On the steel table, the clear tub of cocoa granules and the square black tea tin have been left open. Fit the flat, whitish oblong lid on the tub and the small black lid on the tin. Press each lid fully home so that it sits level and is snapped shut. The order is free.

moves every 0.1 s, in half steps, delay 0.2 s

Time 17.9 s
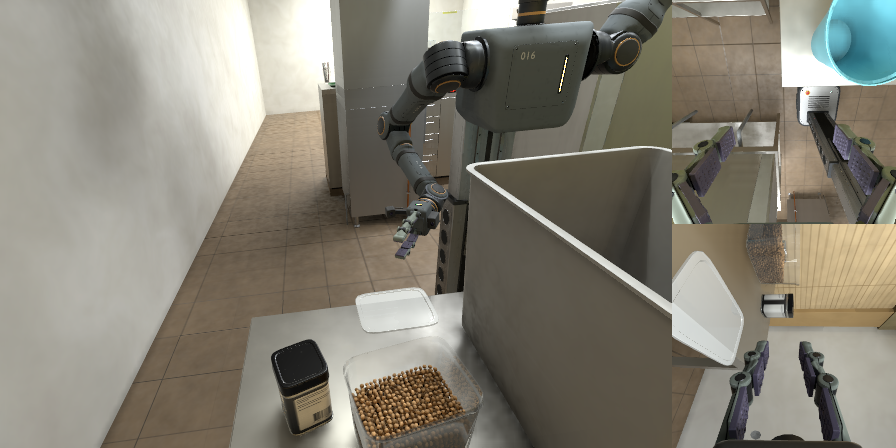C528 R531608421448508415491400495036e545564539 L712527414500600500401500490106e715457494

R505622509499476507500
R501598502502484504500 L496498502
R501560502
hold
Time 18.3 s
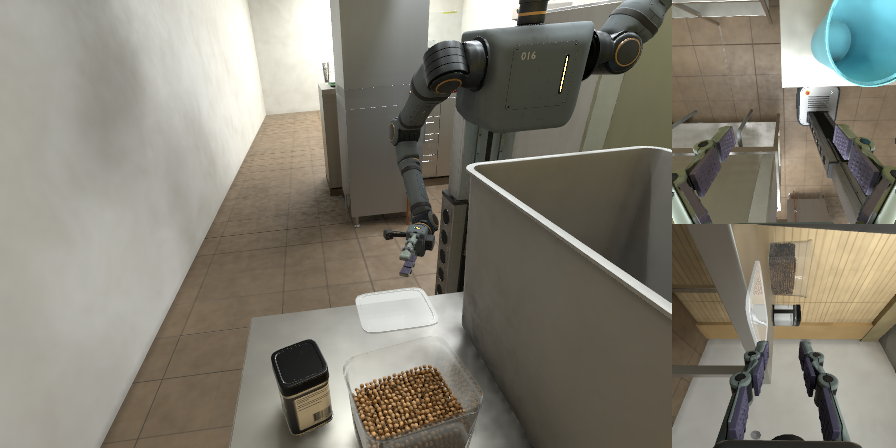C528 R534629428460499409500400501036e551570535 L712527414500600500400500490106e715457494

hold
hold
hold
hold
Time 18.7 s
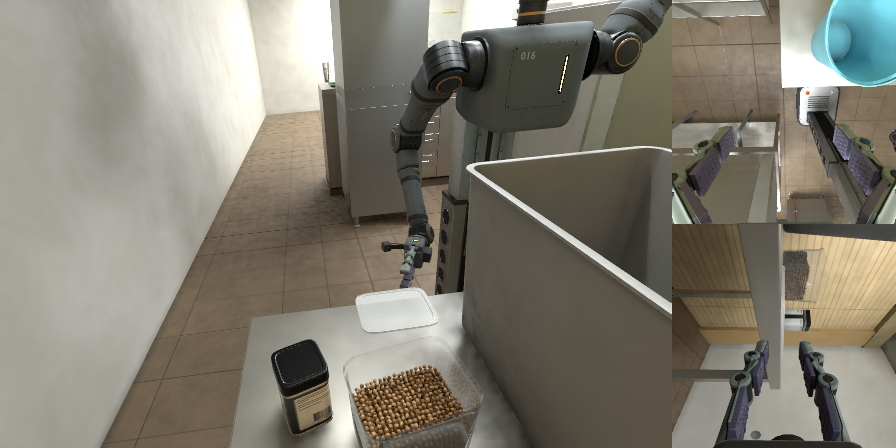C528 R535637428462499407500400501036e551574531 L712527414500600500400500490106e716458494

hold
R498500501
hold
R497500499
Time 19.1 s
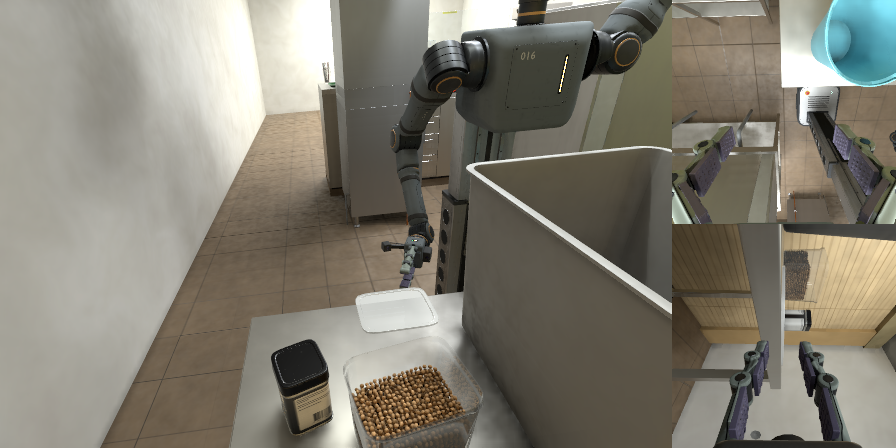C528 R534637428462500407500400500036e551574531 L712527414500600500400500490106e716458494

R498500501
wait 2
R495498482500498500490
R490498465
R485498451
R483500452
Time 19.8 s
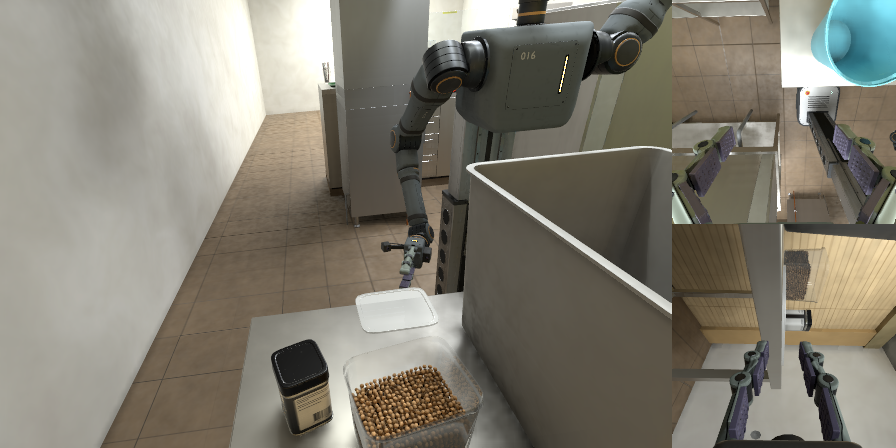C528 R534637428463500407500400500036e551574531 L712527414500600500401500490106e716458494

R483500457
R486498462
R489498476
R494498489
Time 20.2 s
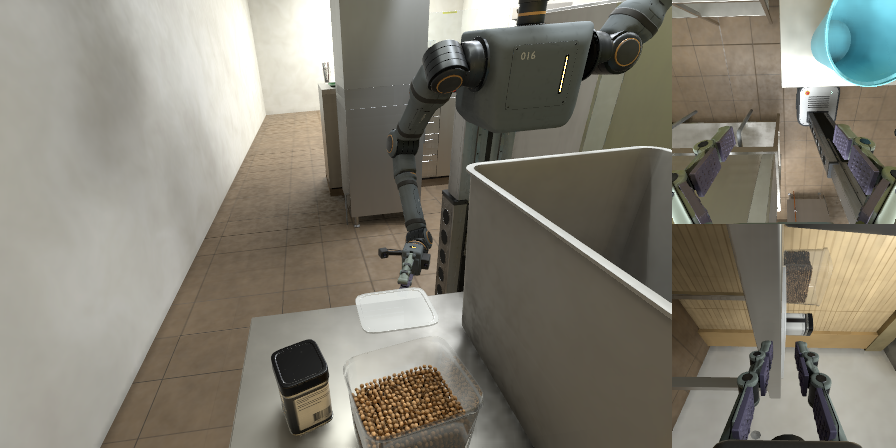C528 R531637419463500407500400500026e548577526 L712527414500600500400500490106e716458494

hold
R500498500500498500474
hold
hold
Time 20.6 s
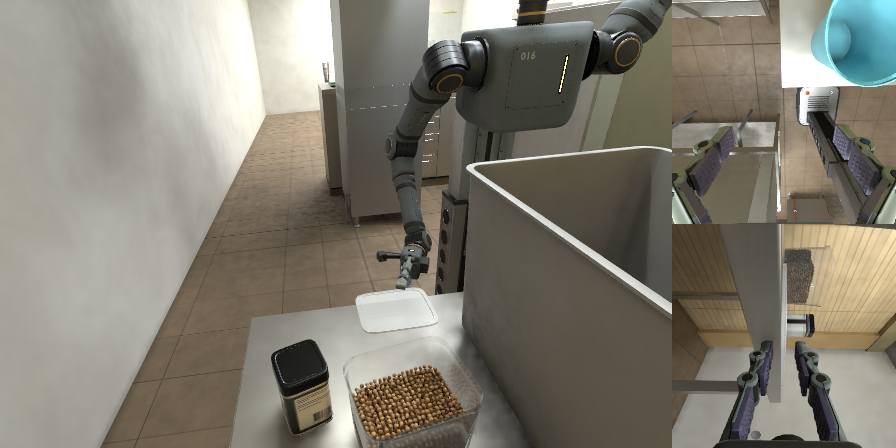C528 R530637416463500407500400500026e546578524 L712527414500600500400500490106e716458494

hold
hold
R499498503
hold
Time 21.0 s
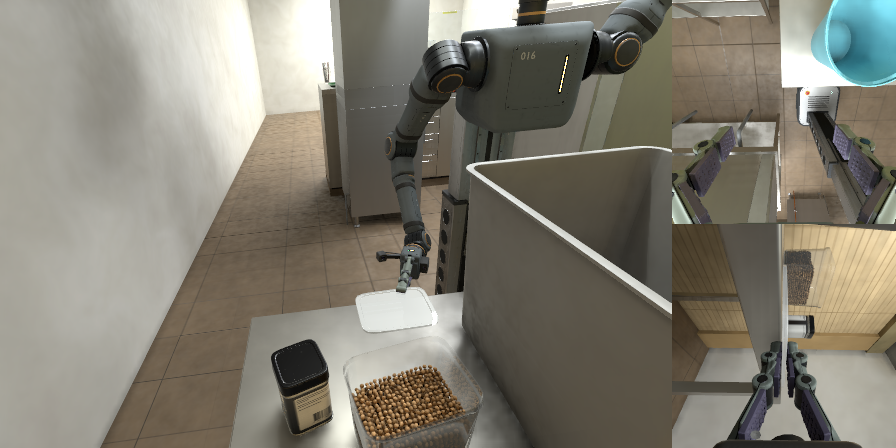C528 R530637415464500407500400500004e546578524 L712527414500600500401500490106e716458494

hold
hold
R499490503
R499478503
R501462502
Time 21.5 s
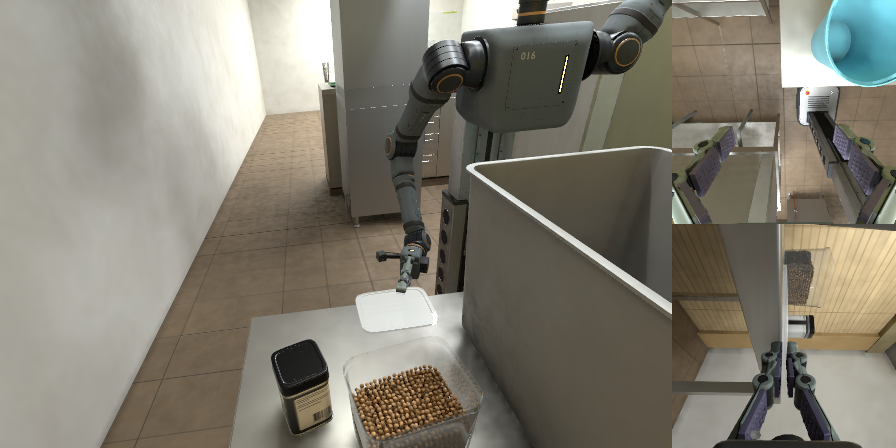C528 R530637416464500407500400500003e546578524 L712527414500600500401500490106e716458494

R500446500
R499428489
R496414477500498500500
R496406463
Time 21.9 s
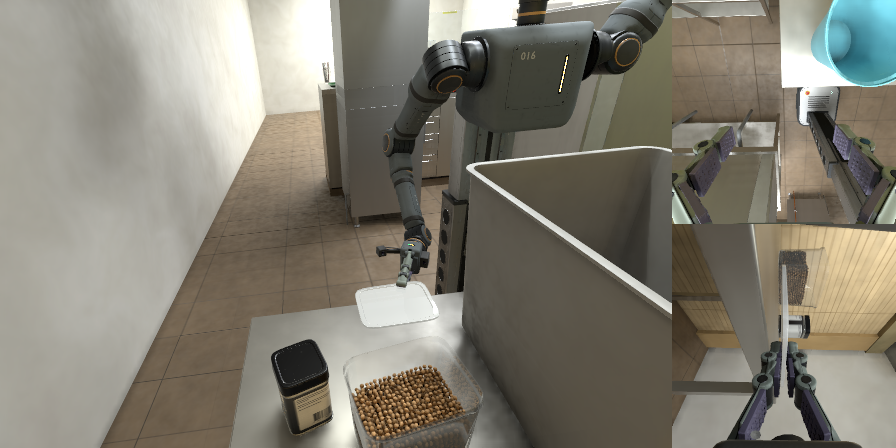C528 R530632416464500407500400500005e544575527 L712527414500600500400500490106e716458494

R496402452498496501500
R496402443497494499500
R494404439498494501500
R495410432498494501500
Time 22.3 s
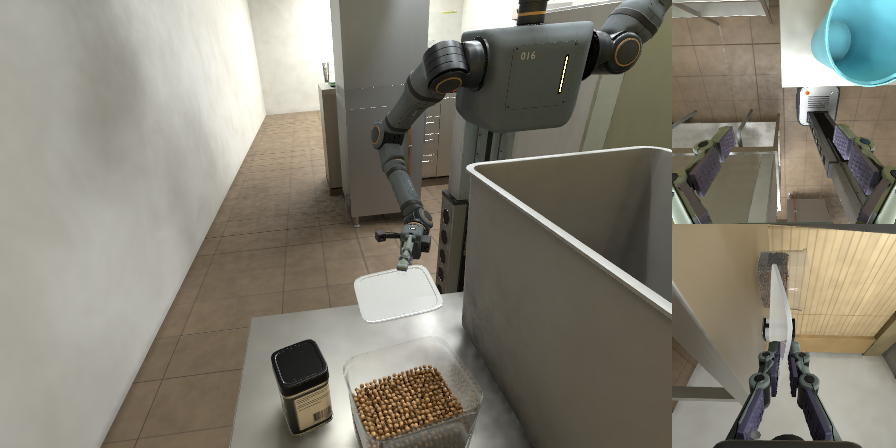C528 R529616410465501406500400499009e534569528 L712527414500600500401500490106e716458494

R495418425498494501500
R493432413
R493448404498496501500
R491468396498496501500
